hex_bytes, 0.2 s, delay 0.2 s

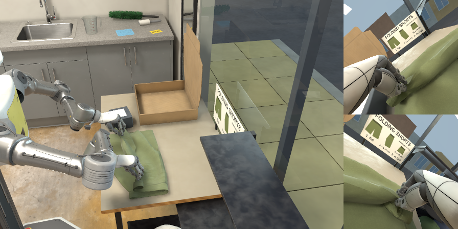R -158 1084 1090, 38 92 0, 92 -38 0, 0, tips 17 41 135, 27 55 136, 8 57 138, -11 51 132. L -274 1076 1391, 38 92 7, -91 38 -17, 0, tips 17 -41 135, 25 -54 136, 6 -54 136, -11 -51 132. Base. Camera 1139, 0 57 82, 100 0 0

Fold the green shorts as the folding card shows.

81189E7957C57FC800FFF80080080080080080080080080080080080080671574A8257ED808FFF800800800800800800800800800800800800800800800
